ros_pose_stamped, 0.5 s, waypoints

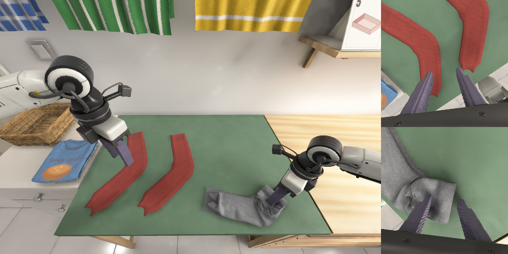R 339 -313 797, -7 8 -99, 65 -75 -10, 56. L 392 214 970, 0 0 -100, -49 -87 -1, 49. Base. Head 0 45. Camera 151 0 1342, 71 0 -71, 0 -100 0
right_pose: {position: {x: 0.3391, y: -0.3131, z: 0.7974}, orientation: {x: -0.935, y: -0.350, z: 0.017, w: 0.049}}
right_gripper: {position: 0.0559}
left_pose: {position: {x: 0.3923, y: 0.2135, z: 0.9698}, orientation: {x: -0.967, y: 0.254, z: -0.001, w: 0.003}}
left_gripper: {position: 0.0495}
base: {forward: 0.0000, left: 0.0000, turn_left: 0.000}
head: {pan: -0.001, tilt: 0.783}

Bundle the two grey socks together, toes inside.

right_pose: {position: {x: 0.3355, y: -0.3105, z: 0.7946}, orientation: {x: -0.937, y: -0.345, z: 0.022, w: 0.048}}
right_gripper: {position: 0.0419}
left_pose: {position: {x: 0.3925, y: 0.2134, z: 0.9698}, orientation: {x: -0.967, y: 0.255, z: -0.001, w: 0.003}}
base: {forward: 0.0001, left: 0.0000, turn_left: 0.000}
head: {pan: -0.003, tilt: 0.781}
